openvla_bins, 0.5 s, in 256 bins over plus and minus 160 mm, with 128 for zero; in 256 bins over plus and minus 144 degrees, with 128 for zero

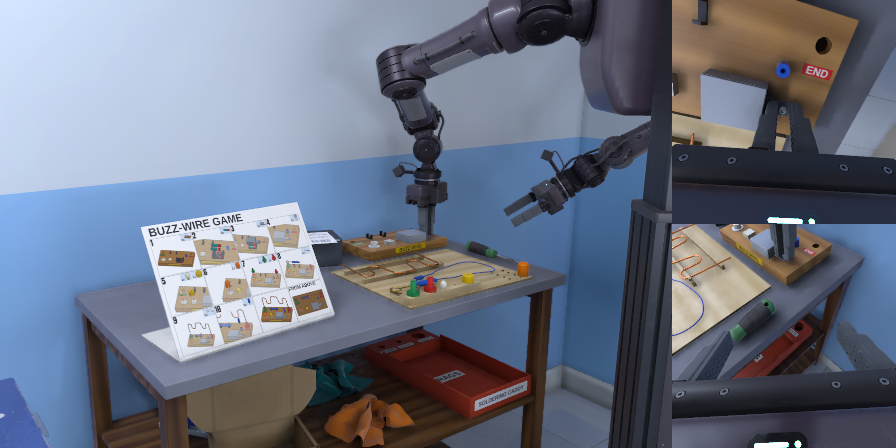R 439 -21 1690, -83 51 20, 9 -23 97, 110. L 229 16 1727, 1 97 23, 72 -16 68, 13. Base. Camera 459, 0 -97 -23

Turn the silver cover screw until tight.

128 128 128 128 128 128 255 128 128 128 128 129 128 0 128 128 128
